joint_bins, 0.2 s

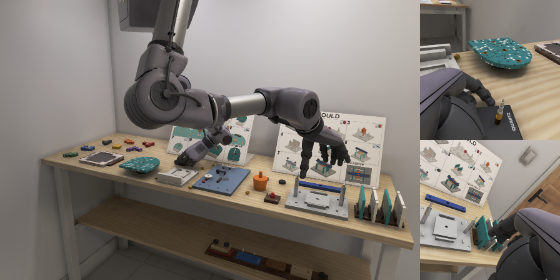R joints -28 24 122 24 -47 -3, 359 -321 221, 13 4 -99, 96 26 14, 96, tips 15 -12 123, 26 105 124, 5 106 125, -16 106 122, -40 102 103. L joints 9 0 40 -8 -98 -131, 193 355 14, -30 57 -76, 85 53 7, 43, tips 15 -6 124, 24 -85 126, 5 -44 74, -11 -40 66, -27 -38 60. Torso joints 790. Base. Camera -191 -904 511, 36 89 -28, 93 -37 2

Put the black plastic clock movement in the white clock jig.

128 128 128 128 128 128 255 128 128 128 128 128 128 128 128 128 128 128 128 128 128 128 128 128 128 128 128 128 101 128 126 128 128 131 128 128 128 128 128 128 128 128 128 128 128 128 128 128
